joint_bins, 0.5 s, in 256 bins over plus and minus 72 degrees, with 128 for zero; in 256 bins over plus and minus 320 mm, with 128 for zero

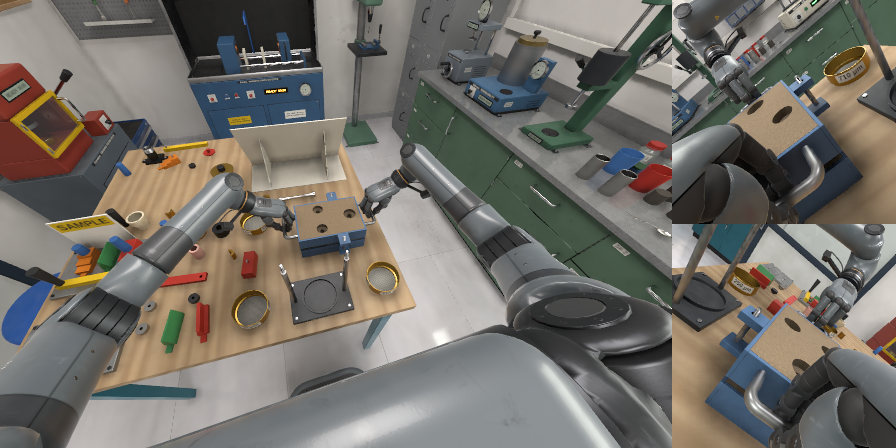R joints 30 44 -18 71 94 -83 -80, 584 -283 936, 1 16 -99, 6 99 16, 0, tips 17 42 123, 24 58 124, 6 57 124, -14 43 56. L joints 47 29 -44 72 91 -67 -64, 602 23 938, -1 -15 -99, 6 99 -15, 0, tips 16 -42 122, 25 -59 124, 6 -58 124, -14 -43 56. Torso joints 781. Base. Head -16 52. Camera 128 -22 1528, 59 -17 -79, -28 -96 0

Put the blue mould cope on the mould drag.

129 125 127 122 127 129 124 1 126 117 133 129 136 131 128 134 132 128 128 128 128 125 127 122 128 129 124 0 126 139 134 128 121 131 128 121 132 128 128 128 128 128 128 128 128 128
